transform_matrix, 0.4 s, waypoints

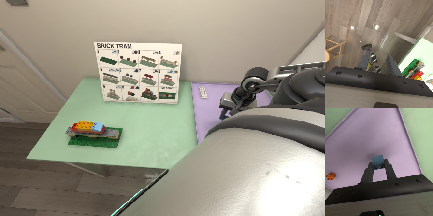R 158 -443 86, 0 -1 -100, 88 48 -1, 30. L 279 400 246, 0 0 -100, 88 -48 0, 46. Base. Head -37 53. Camera 99 -45 534, 48 -37 -80, -60 -80 0
right matrix: -0.482 0.876 -0.003 0.158 0.876 0.482 -0.006 -0.443 -0.004 -0.006 -1.000 0.086; gripper: 0.030
left matrix: 0.482 0.876 0.004 0.279 0.876 -0.482 0.001 0.400 0.003 0.003 -1.000 0.246; gripper: 0.046
base: 0.000 0.000 0.000
head: -0.650 0.920

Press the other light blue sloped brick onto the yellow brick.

right matrix: -0.223 0.975 0.006 0.280 0.975 0.223 0.000 -0.362 -0.001 0.006 -1.000 0.107; gripper: 0.000
left gripper: 0.045
